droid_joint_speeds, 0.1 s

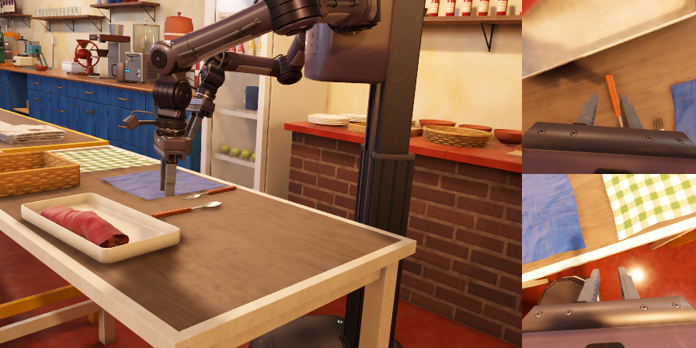R joints 10 56 -16 110 -70 -27 80, 469 -263 101, 34 24 -91, 45 -89 -7, 30. L joints 82 55 -105 90 -67 -6 143, 494 310 68, 4 1 -100, 30 -95 1, 35. Torso joints 788. Base. Camera 405 1418 362, -10 -97 -22, -99 9 5

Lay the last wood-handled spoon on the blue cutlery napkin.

[0.00, 0.00, 0.00, 0.00, 0.00, 0.00, 0.00, 0.73, -0.20, -0.07, 0.13, 0.15, -0.05, -0.11, 0.93, 0.68, 0.000, 0.000, 0.000, 0.00]
